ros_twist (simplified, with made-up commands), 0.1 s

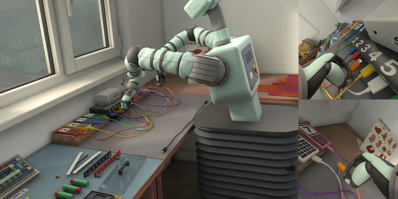R 523 -288 69, 11 -1 -99, -8 -100 0, 0, tips 14 34 91, 15 46 93, 5 38 51. L 563 69 34, 11 1 -99, 8 -100 -1, 0, tips 15 -35 91, 16 -46 93, 5 -39 51. Base. Camera -233 1386 573, 43 -85 -30, -90 -42 -8

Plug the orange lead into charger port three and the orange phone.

right_twist: {linear: {x: 0.000, y: 0.000, z: 0.000}, angular: {x: 0.00, y: 0.00, z: 0.00}}
right_gripper: {position: 0.000}
right_thumb: {thumb_x: 0.000, thumb_y: 0.000, thumb_z: 0.000}
right_index: {index_x: 0.000, index_y: 0.000, index_z: 0.000}
right_middle: {middle_x: 0.000, middle_y: 0.000, middle_z: 0.000}
left_twist: {linear: {x: 0.000, y: 0.000, z: 0.000}, angular: {x: 0.00, y: 0.00, z: 0.00}}
left_gripper: {position: 0.000}
left_thumb: {thumb_x: 0.000, thumb_y: 0.000, thumb_z: 0.000}
left_index: {index_x: 0.000, index_y: 0.000, index_z: 0.000}
left_middle: {middle_x: 0.000, middle_y: 0.000, middle_z: 0.009}
cmd_vel: {linear: {x: 0.000, y: 0.000}, angular: {z: 0.00}}
